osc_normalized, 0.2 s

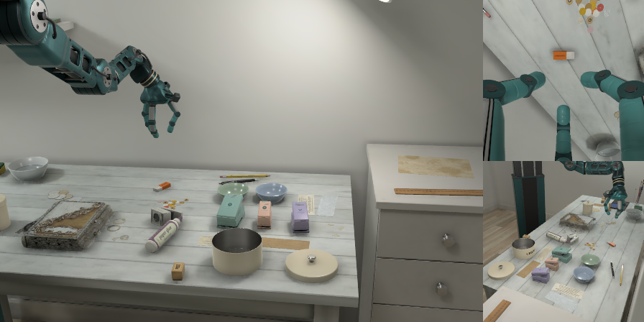R 547 364 208, 0 0 -100, -96 27 0, 49, tips 0 -34 152, 28 16 152, -28 16 152. Camera -191 -1122 749, 54 76 -37, 81 -59 -3

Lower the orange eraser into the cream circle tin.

[-0.001, 0.000, -0.097, 0.000, 0.000, 0.000, 0.33, 0.000, 0.000, 0.000, 0.000, 0.000, 0.000, 0.000, 0.000, 0.000]
